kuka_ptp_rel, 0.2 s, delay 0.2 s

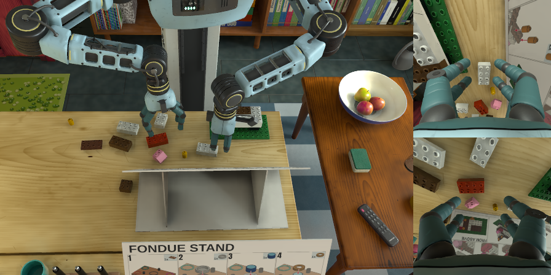R joints 91 62 -108 138 65 -75 -13, 365 -178 91, 21 2 -98, -6 100 1, 72, tips 18 -44 131, 19 45 131, -19 44 131, -19 -44 131. L joints 83 12 -99 89 -96 80 55, 435 -19 69, 0 0 -100, 92 -38 0, 39, tips 18 28 131, 19 -28 131, -19 -28 131, -19 28 131. Torso joints 655. Base. Camera 1024 -238 1001, -54 16 -83, 23 97 4

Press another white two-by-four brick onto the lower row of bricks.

R: PTP_REL {A1 -1.83, A2 6.71, A3 -0.06, A4 -1.93, A5 -1.17, A6 1.17, A7 3.16}
R: GRIP(71.8)
L: PTP_REL {A1 -0.57, A2 -1.10, A3 -0.31, A4 -1.12, A5 -0.34, A6 -0.40, A7 0.11}
L: GRIP(39.9)
